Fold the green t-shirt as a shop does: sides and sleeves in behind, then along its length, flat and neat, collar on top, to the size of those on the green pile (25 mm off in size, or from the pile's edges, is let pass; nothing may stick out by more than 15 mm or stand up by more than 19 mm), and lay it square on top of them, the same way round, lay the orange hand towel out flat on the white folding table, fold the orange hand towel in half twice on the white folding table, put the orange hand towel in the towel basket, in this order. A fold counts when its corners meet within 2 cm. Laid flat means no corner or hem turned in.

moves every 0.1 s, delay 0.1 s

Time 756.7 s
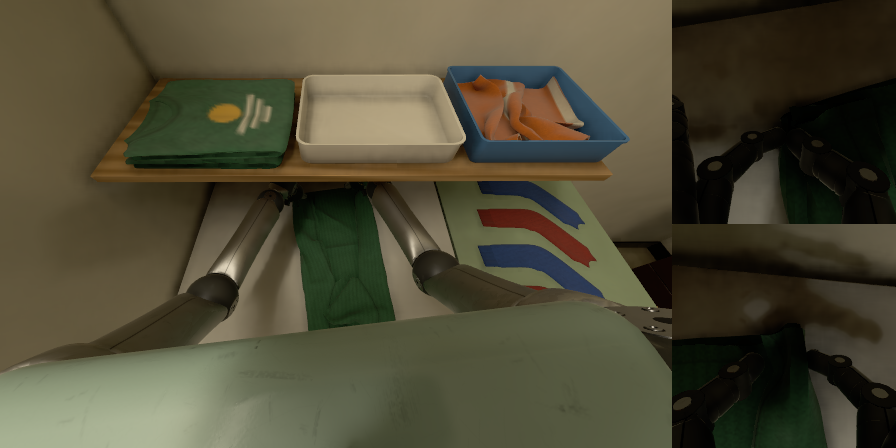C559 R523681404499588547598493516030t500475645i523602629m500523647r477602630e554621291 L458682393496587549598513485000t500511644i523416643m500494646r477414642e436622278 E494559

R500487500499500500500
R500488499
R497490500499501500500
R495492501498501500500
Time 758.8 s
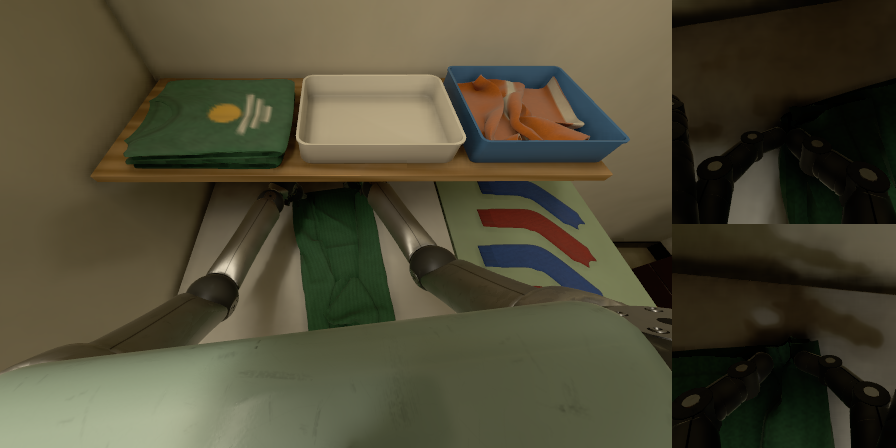C559 R521683406500588548598491515017t500482645i523600631m500517646r477601631e552620294 L458682393496587549598513485000t500511644i523416643m500494646r477414642e436622278 E494559

Rt500499500m500501501
hold
Rt500502500m500500501r500502498
R500499499501500499500t500505500m500496500
R500499499501500498500m500495500
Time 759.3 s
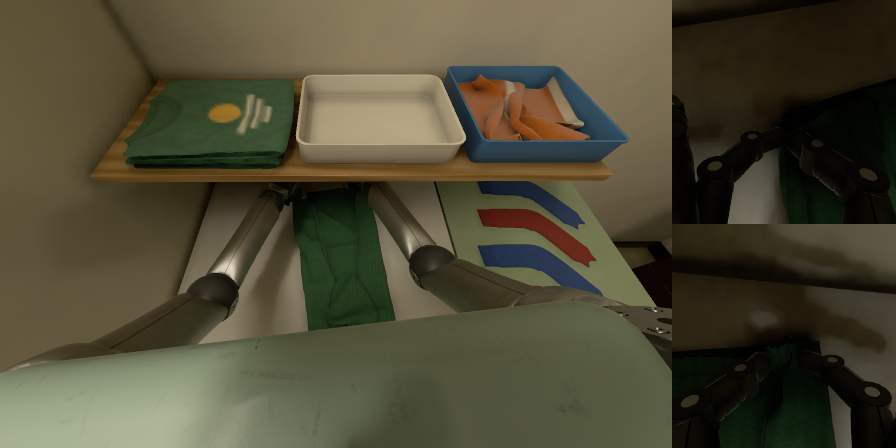C559 R521684406500587548598491515019t500481645i523602629m500518647r477600631e552620294 L458682393496587549598513485000t500511644i523416643m500494646r477414642e436622278 E494559

Rt500505500m500494500
R501499499500500498500t500505500m500495500
R501499499500500498500t500505500m500494500
R501499499500500498500t500505500m500494500
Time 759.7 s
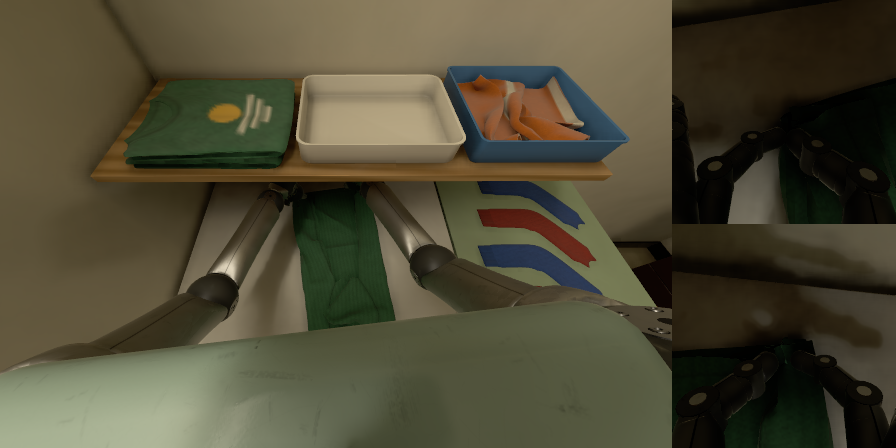C559 R521684406503587549598488515008t500487645i523602629m500512647r477600632e552619294 L458682393496587549598513485000t500511644i523416643m500494646r477414642e436622278 E494559

Rt500505500m500494500
R501499499501500499500t500505500m500493499
R501499499501500499500t500505500m500493499
Rt500506500m500492499
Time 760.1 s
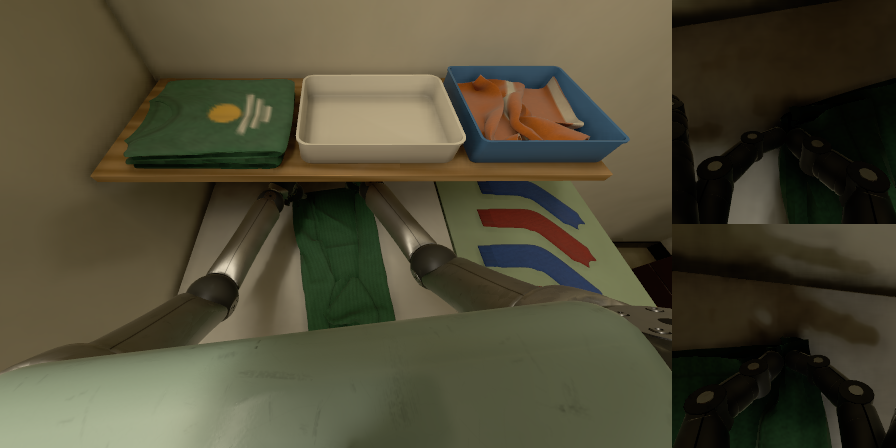C559 R521684406504587550598486515000t500491646i523602629m500508648r477600632e553619294 L458682393496587549598513485000t500511644i523416643m500494646r477414642e436621278 E494559

Rt500507499m500494499
Rt500514493i500498502m500478488r500501499
Rt500527484i500494505m500460473r500498501
Rt500535475m500450457r500495504
Rt500532477i500494505m500455461r500494505
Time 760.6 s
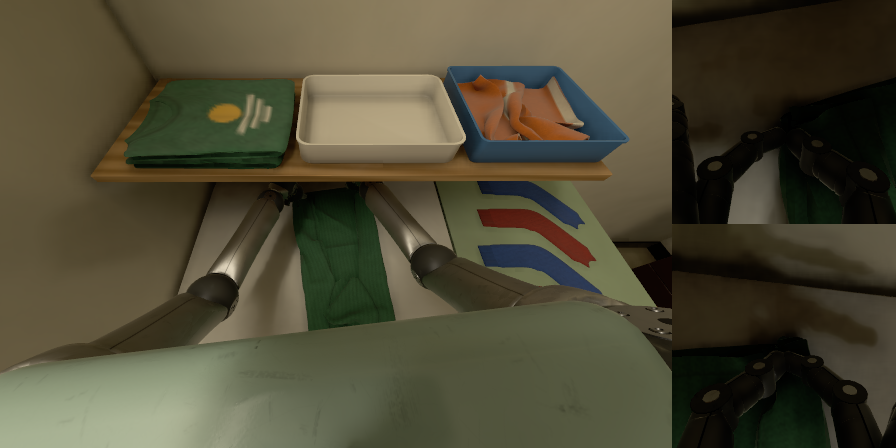C559 R521684406505587550598486515000t500495645i523599632m500504647r477597634e553619294 L458682394496587549598513485000t500511644i523416643m500494646r477414642e436622278 E494559

Ri500494505r500495503
Ri500493505r500497502
Ri500493505r500497502
Rr500494503
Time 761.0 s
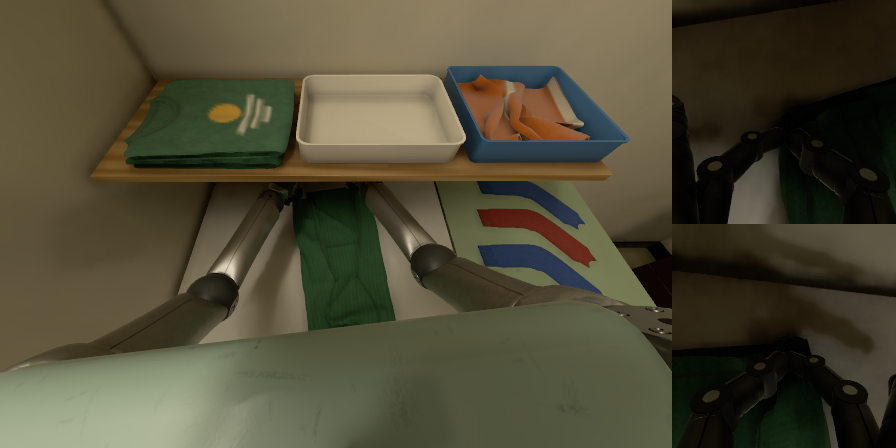C559 R521684406505587550598486515000t500496644i523591639m500505647r477590639e553619294 L458682394496587549598513485000t500511644i523416643m500494646r477414642e436622278 E494559

R499497499i500494503m500453460r500495503
R499494499
R499492499i500496502m500453459r500495503
R499491499500500501500i500494503r500496502
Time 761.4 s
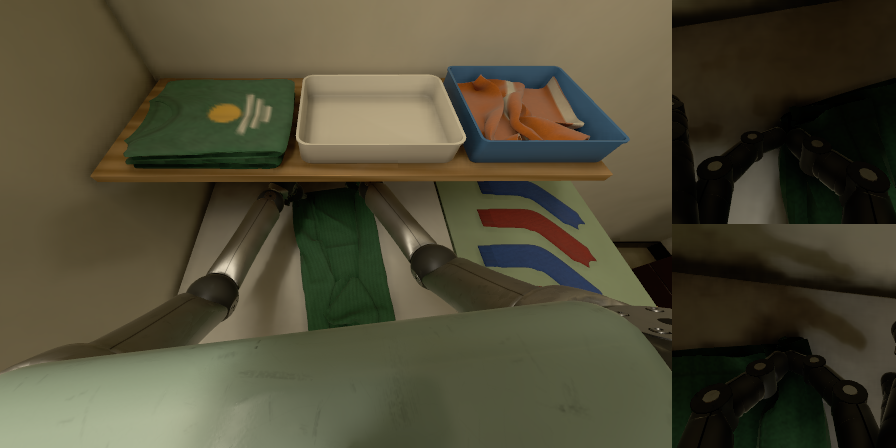C559 R521682406505587550598486515000t500496644i523585642m500505648r477585642e553619294 L458682393496587549598513485000t500511644i523416643m500494646r477414642e436622278 E494559

R498491499i500494503
R498491498500500501500
R499493499i500496502r500498501
Rr500498501
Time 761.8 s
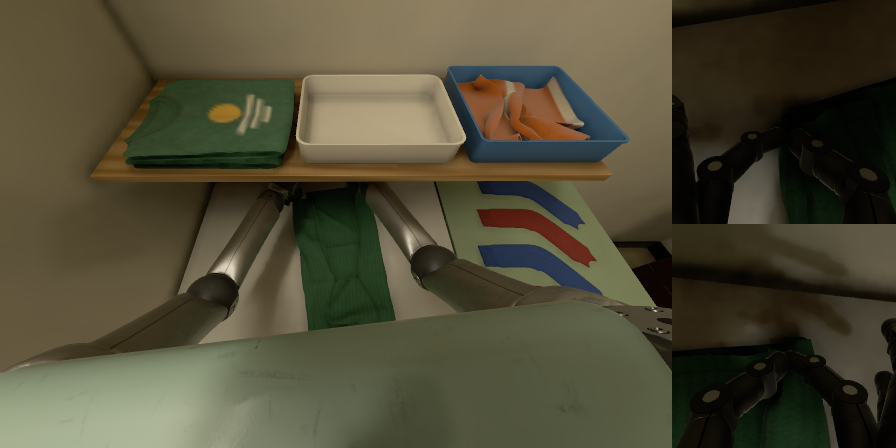C559 R520679406503587549598487515000t500496644i523580644m500505648r477582644e553620294 L458682393496587549598513485000t500511644i523416643m500494646r477414642e436622278 E494559

hold
Rr500498501
Rt500504498i500505497m500490495r500502498
Ri500511494r500508495
Rt500506497i500513493m500487493r500511493
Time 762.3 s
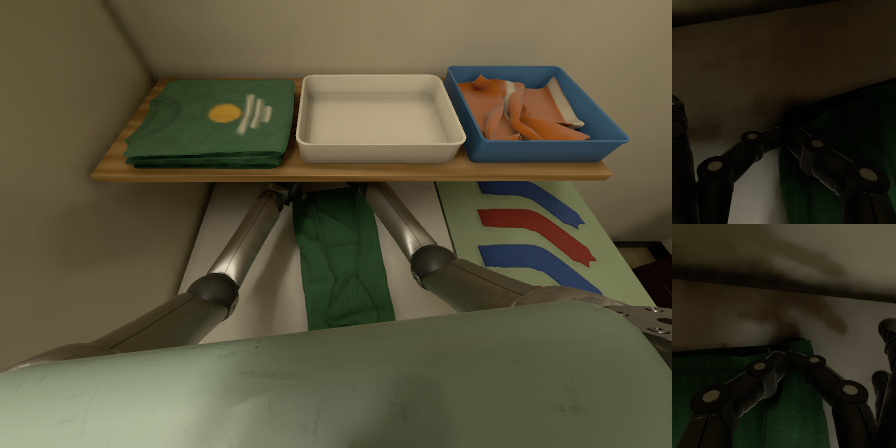C559 R520679406503587549598487515000t500495644i523580644m500506648r477580644e553620294 L458682393496587549598513485000t500511644i523416643m500494646r477414642e436622278 E494559

Rt500515492m500474484
R501498496t500510493i500506496m500479487r500507496
R501496492500500501500t500495498i500507495m500498495r500507496
R502496489t500479500i500511492m500518499r500508494
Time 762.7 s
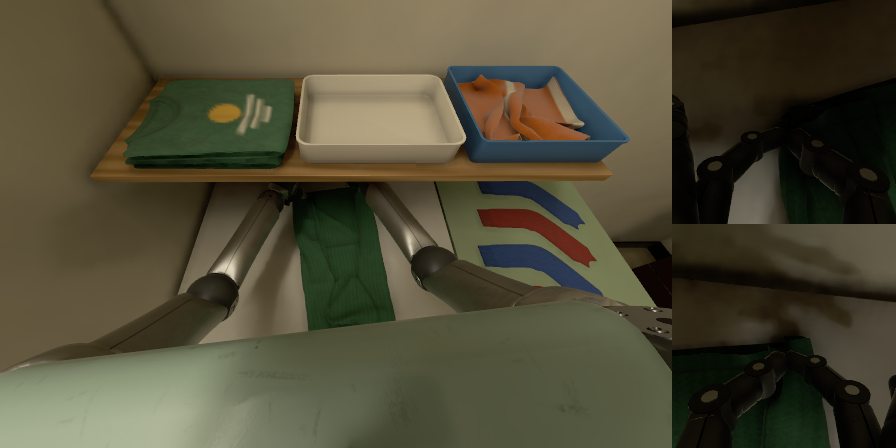C559 R521678405503587549598488515000t500494644i523591638m500506647r477591637e553620293 L458682393496587549598513485000t500511644i523416643m500494646r477414642e436622278 E494559

R502496489500500502500t500475501i500510492m500524501r500509493
R501498488t500479501i500507494r500508494e505505492
R501498487500500502500m500512501r500505496e505505492
R501499486499500502500t500495500m500504500r500502498e504506491
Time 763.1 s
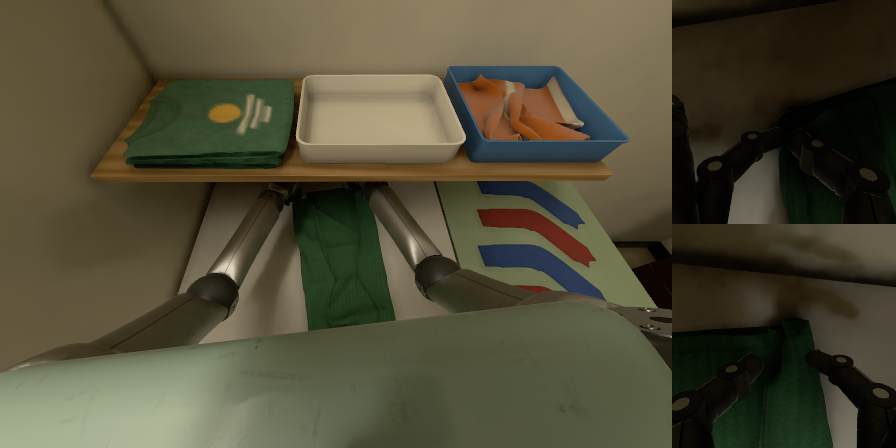C559 R521677400501587549598490515039t500471644i523602629m500528647r477602630e556624287 L458683393496587549598513485000t500511644i523416643m500494646r477414642e436621278 E494559

R500500485t500499500e502506490
R500503486499500501500m500499499e500505491
R500505488499500501500e499503493
R500506492499500501500t500501500m500499500e499502497
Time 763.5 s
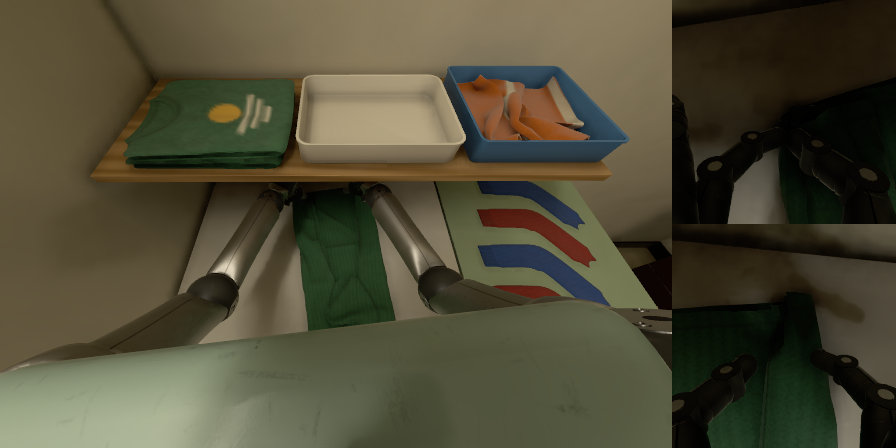C559 R521678395499588548599492516040t500470645i523603629m500528647r477602629e557626284 L458682394496587549598513485000t500511644i523416643m500494646r477414642e436622278 E494559

R500507496499500501500
R500509498t500501500
R500510499500500501500
R500508499
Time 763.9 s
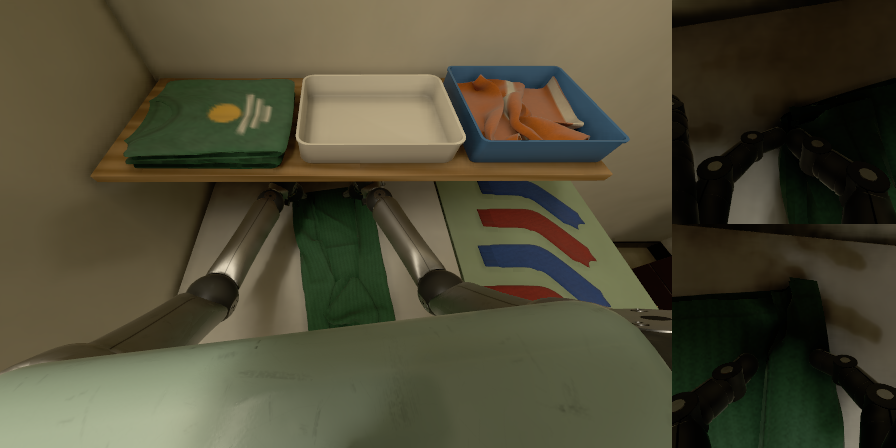C559 R521682393498588547599494516039t500470645i523603629m500528647r477602629e557627282 L458682394496587549598513485000t500511644i523416643m500494646r477414642e436621278 E494559

R500503499500500501500
hold
hold
R499499499t500501501m500497500
R499499499500500499500t500504501m500495500
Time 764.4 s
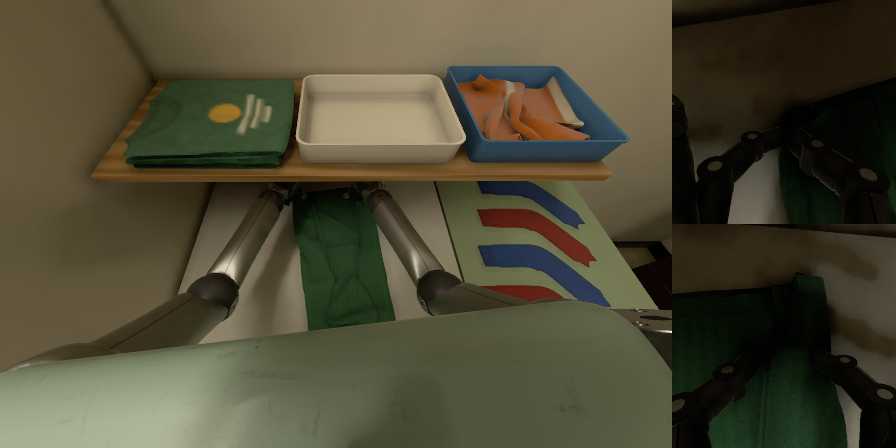C559 R521684393497588547599495516039t500471645i523603629m500527647r477602629e556627282 L458682394496587549598513485000t500511644i523416643m500494646r477414642e436622278 E494559

R499499499t500504500m500495500
R499499499501500498500t500505500m500495500
Rt500506500m500494500
R499498499
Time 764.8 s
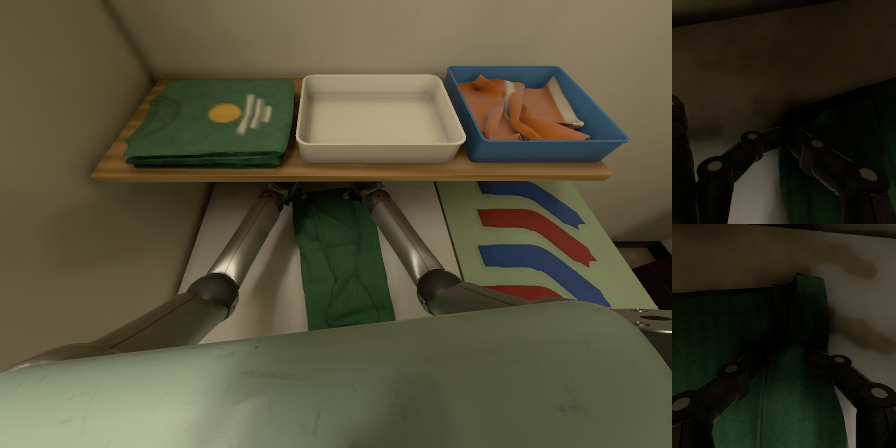C559 R521684393499588547598493516030t500475645i523603629m500522647r477602629e557627282 L458682394496587549598513485000t500511644i523416643m500494646r477414642e436621278 E494559

R499498499500501499500t500505500m500494500
R499499499500501498500t500506500m500494500
R499500499500500498500t500506500m500494500
Rt500505500m500494500
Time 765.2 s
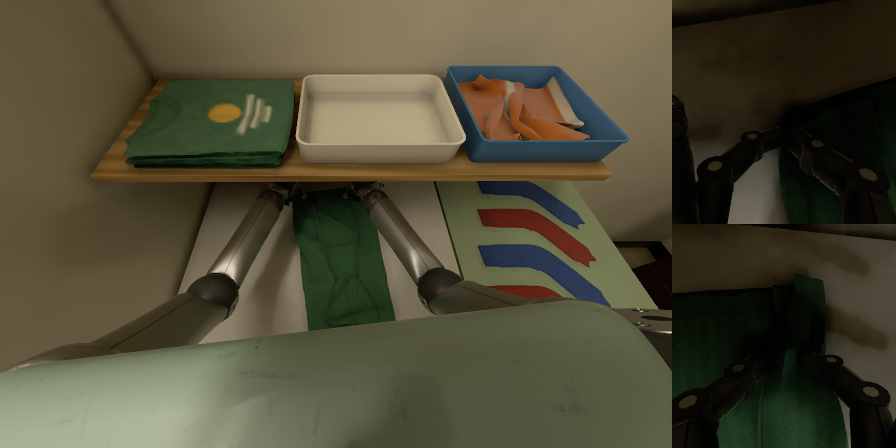C559 R520684393501588548598491515019t500480645i523603629m500517647r477602629e557626283 L458682394496587549598513485000t500511644i523416643m500494646r477414642e436622278 E494559

R499499499500500499500t500506500m500494500
R499498498501500499500t500506500m500494500
R499498498501500498500m500494500
R499499499t500506500m500493500
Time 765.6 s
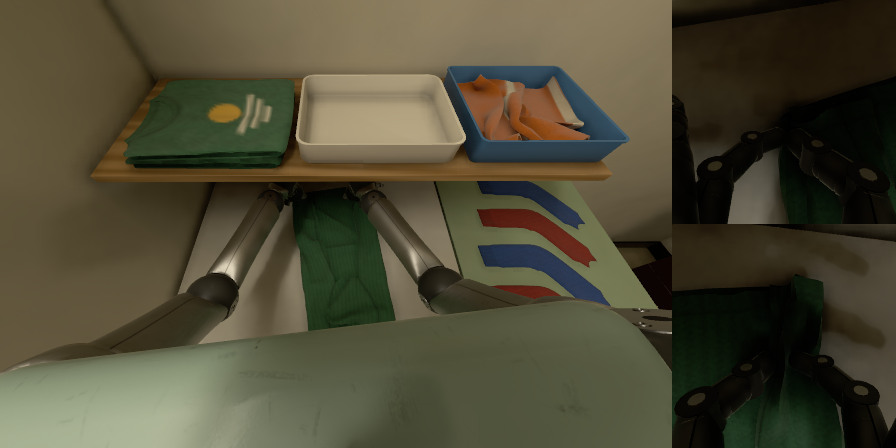C559 R520684393502588548598489515006t500487645i523603629m500510647r477602629e558626283 L458682394496587549598513485000t500511644i523416643m500494646r477414642e436621278 E494559

Rt500506500m500493499
Rt500506500m500492499
Rt500505499m500496498
Rt500515493i500497502m500476488r500498502
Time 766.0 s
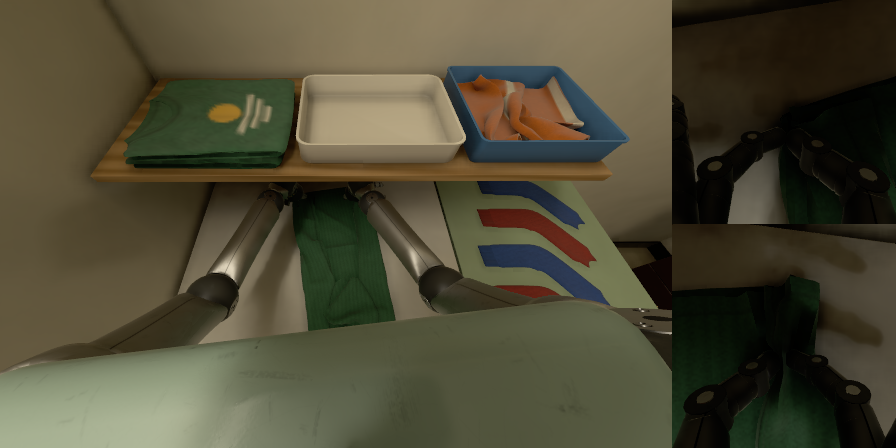C559 R520684393503588548598488515001t500489647i523603629m500508649r477602629e557626284 L458682394496587549598513485000t500511644i523416643m500494646r477414642e436622278 E494559

Rt500527484i500494505m500460472r500496503
Rt500535476i500494505m500450458r500494505
Ri500494505r500494505
Ri500494505r500494505
Ri500493505r500493505
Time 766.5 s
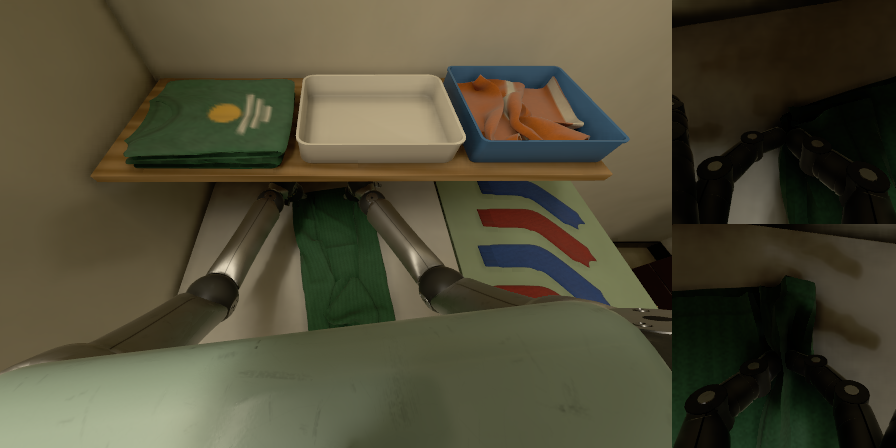C559 R520684393503588548598488515000t500490646i523596634m500507648r477597634e557626284 L458682394496587549598513485000t500511644i523416643m500494646r477414642e436621278 E494559

Ri500493504r500493504
R500499499i500493504r500493504
R500495499i500493504r500493504
R501491500i500493504r500494503
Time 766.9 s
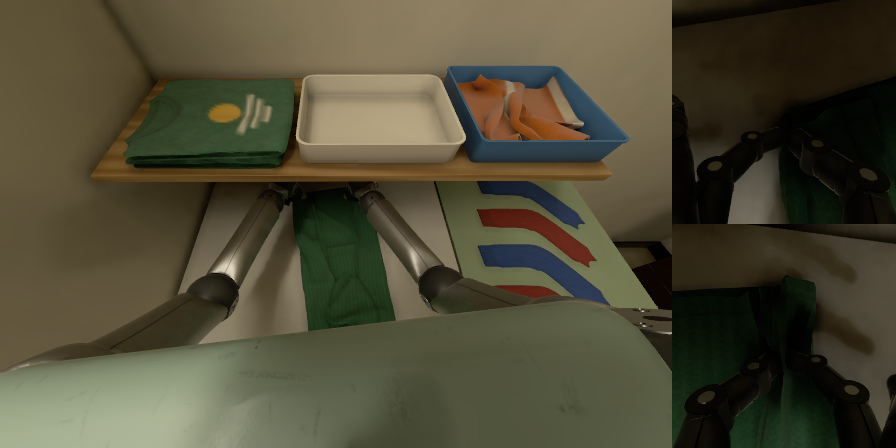C559 R520683393503588548598488515000t500490646i523587640m500506648r477588640e557626284 L458682394496587549598513485000t500511644i523416643m500494646r477414642e436621278 E494559

R502488500i500493504r500495503
R502487500500500501500i500493503r500495503
R502488500
R501489500r500495503
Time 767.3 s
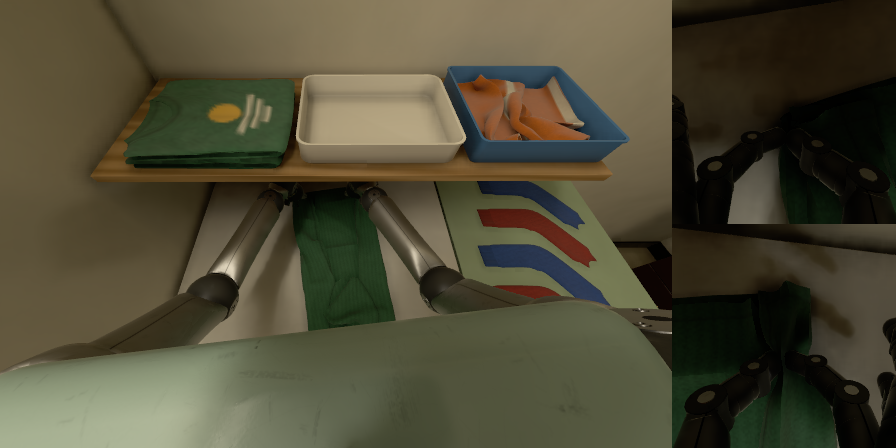C559 R520679393503588548598489515000t500490646i523580644m500506648r477582643e558626284 L458682394496587549598513485000t500511644i523416643m500494646r477414642e436621278 E494559

R500493500499499500500i500499501r500496502
hold
R500499499500500500500
hold
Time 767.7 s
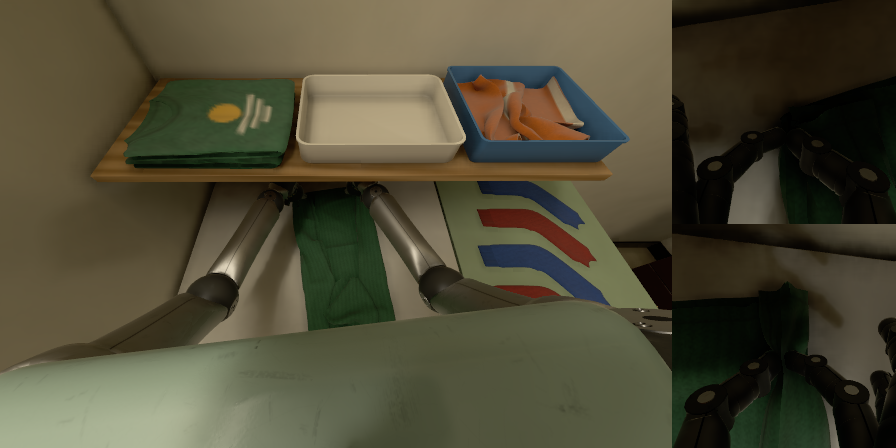C559 R520677393502588547598489516000t500490646i523578645m500506648r477578645e557626284 L458682394496587549598513485000t500511644i523416643m500494646r477414642e436621278 E494559

hold
hold
R501492499501500501500
R502484499501500502500
R502482499
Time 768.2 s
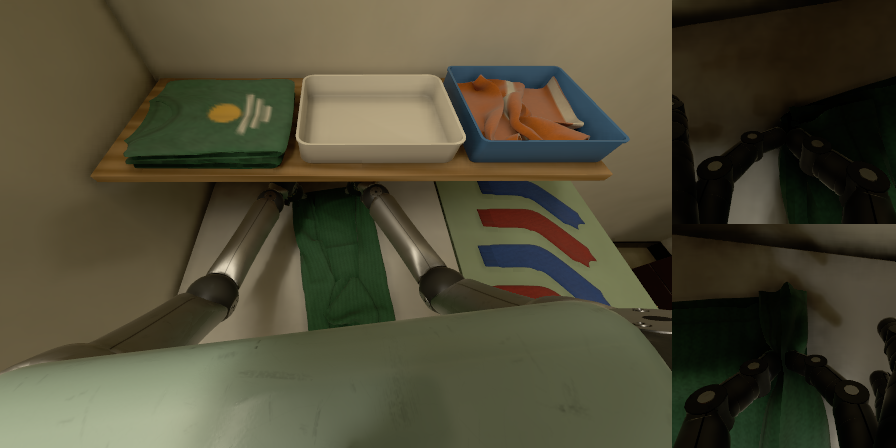C559 R521674393501588548598490516000t500490646i523578645m500506648r477578645e558626283 L458682393496587549598513485000t500511644i523416643m500494646r477414642e436621278 E494559

R501485498501500502500
R501488498
R500492498501500502500
R496496498
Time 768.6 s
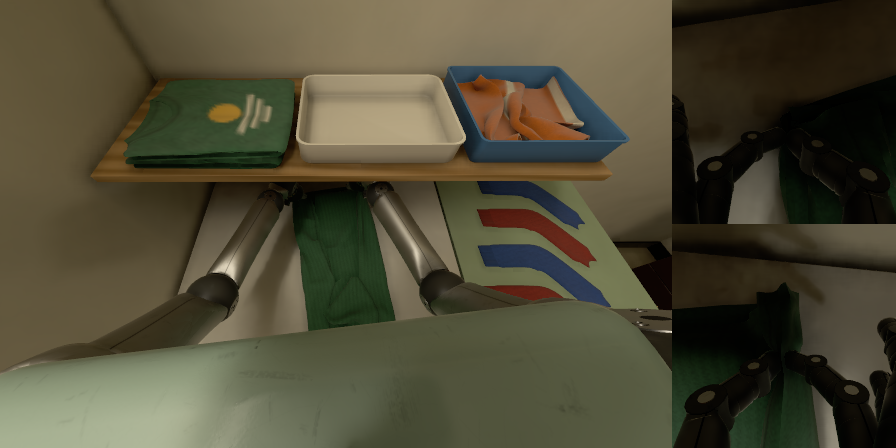C559 R521669393499587549598492515000t500490646i523578645m500506648r477578645e558627282 L458682394496587549598513485000t500511644i523416643m500494646r477414642e436621278 E494559

R493500497500499501500
R487502496
R482503496500498501500
R480504496
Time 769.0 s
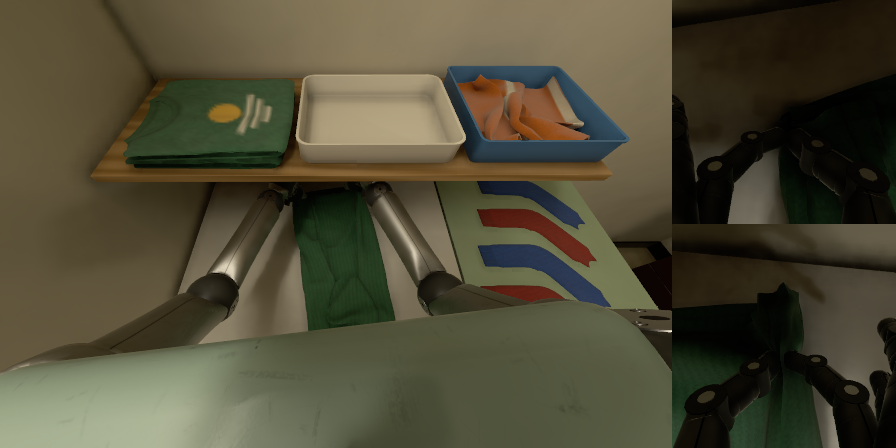C559 R518669392497587549598494516000t500490646i523578645m500506648r477578645e556627281 L458682394496587549598513485000t500511644i523416643m500494646r477414642e436621278 E494559

R480505495500498500500
R482505495
R483506496499499500500e496497506
R484508496499499500500e495496506 Le498497504
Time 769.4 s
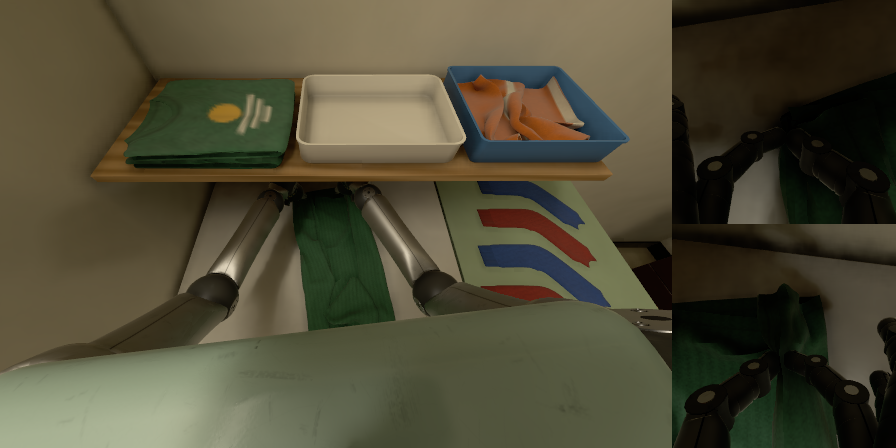C559 R509672390496587549598494519000t500490646i523578645m500506648r477578645e553626283 L458682394496587549598513485000t500511644i523416643m500494646r477414642e436622278 E494559

R485508496500498499500
R487508496500498499500
R492508497
R497509498500499499500
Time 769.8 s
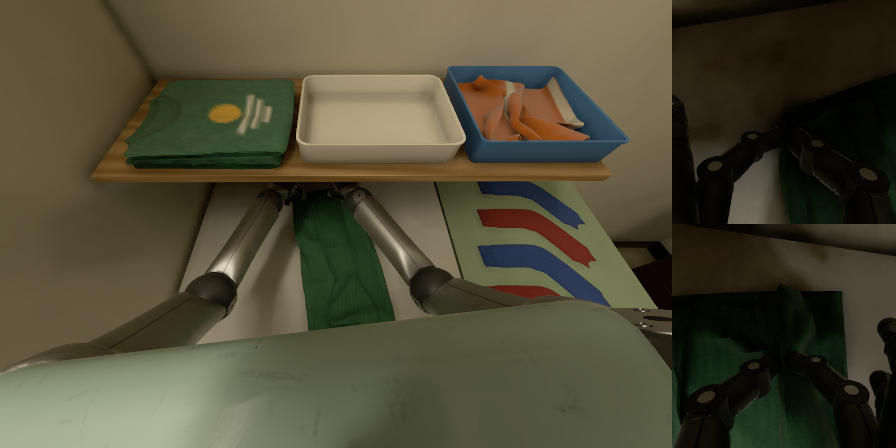C559 R503676389496588548598493521000t500490646i523578645m500506648r477578645e552626284 L458682394496587549598513485000t500511644i523416643m500494646r477414642e436621278 E494559

R501509499500499498500
R504510500500500498500
R506510500500500498500
R505506500
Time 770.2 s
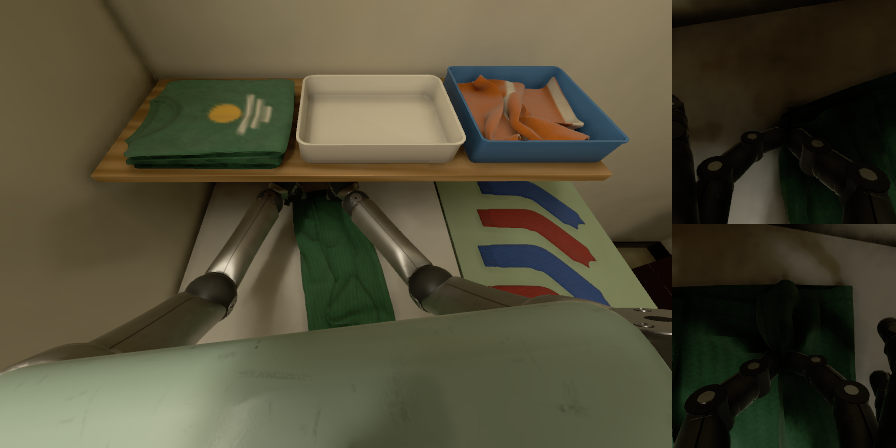C559 R503681389498588548597491522000t500490646i523578645m500506648r477578645e552625284 L458683394496587549598513485000t500511644i523416643m500494646r477414642e435621278 E494559

hold
hold
hold
R499500499
R498500498t500528482i500504498m500458468r500503499
